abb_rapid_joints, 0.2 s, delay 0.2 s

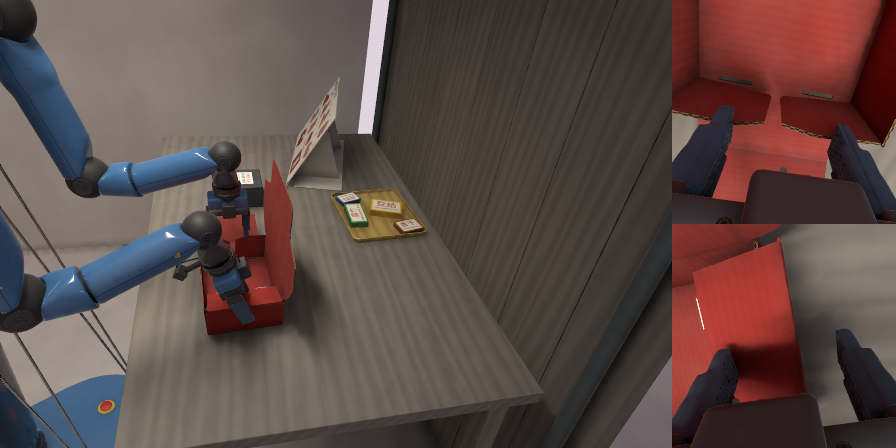R joints -17 0 106 -3 -86 16, 491 -99 87, 34 6 -94, 3 -100 -5, 79. L joints -7 8 99 0 -107 -81, 477 163 89, 0 0 -100, -100 -3 0, 76. Torso joints 723. Base. Camera 432 -903 843, 25 79 -56, 97 -25 8
T_ROB_R: MoveAbsJ [-17.2,0.0,106.1,-2.6,-86.2,16.0], vmax, fine, tool0;
T_ROB_R: g_MoveTo 78.9;
T_ROB_L: MoveAbsJ [-7.4,8.1,99.1,0.0,-107.3,-81.1], vmax, fine, tool0;
T_ROB_L: g_MoveTo 76.2;
Set_torso [722.5];
Set_base [0.0,0.0,0.0];

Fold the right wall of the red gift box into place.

T_ROB_R: MoveAbsJ [-14.0,0.4,105.9,5.2,-86.8,14.0], vmax, fine, tool0;
T_ROB_R: g_MoveTo 59.8;
T_ROB_L: MoveAbsJ [-8.2,7.0,98.1,0.1,-105.0,-80.1], vmax, fine, tool0;
T_ROB_L: g_MoveTo 78.0;
Set_torso [721.0];
Set_base [-0.3,-0.1,0.0];
